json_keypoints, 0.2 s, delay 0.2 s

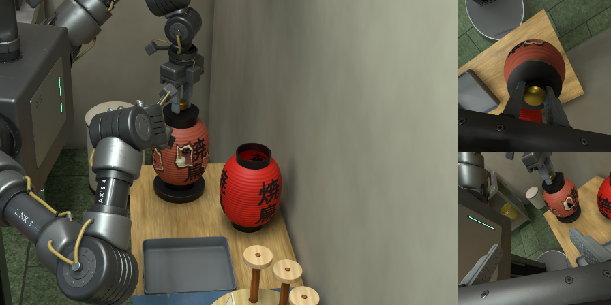R 345 -83 357, -23 81 -54, 93 2 -37, 110. L 392 212 256, 0 0 -100, 52 85 0, 31. Camera 605 -1321 1137, -5 84 -55, 99 10 6
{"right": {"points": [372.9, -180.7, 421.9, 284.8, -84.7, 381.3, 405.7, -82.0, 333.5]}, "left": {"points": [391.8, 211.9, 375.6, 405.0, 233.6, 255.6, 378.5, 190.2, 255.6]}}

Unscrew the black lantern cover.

{"right": {"points": [372.4, -180.7, 422.0, 284.3, -84.7, 381.3, 405.2, -82.0, 333.6]}, "left": {"points": [391.1, 212.1, 375.5, 406.4, 241.1, 255.4, 375.5, 183.1, 255.5]}}
